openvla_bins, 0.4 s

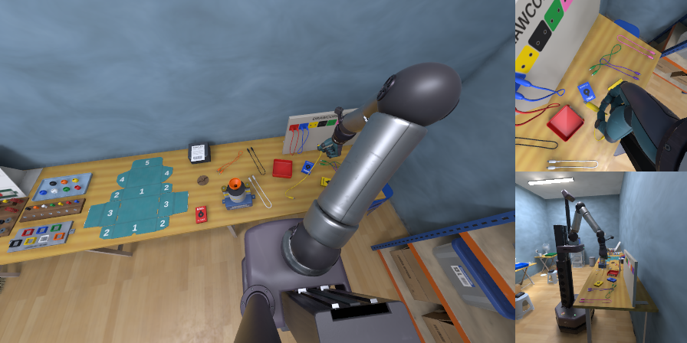R 301 -99 839, -60 32 73, 80 19 57, 0, tips 18 41 106, 19 51 107, 6 46 62, -10 44 56, -22 42 50. Base. Camera 902, 0 -51 -86

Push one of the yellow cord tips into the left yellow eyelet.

127 119 134 128 128 128 0 127 124 134 127 131 134 128 128 126 127 129 127 128 129 127 128 128 128
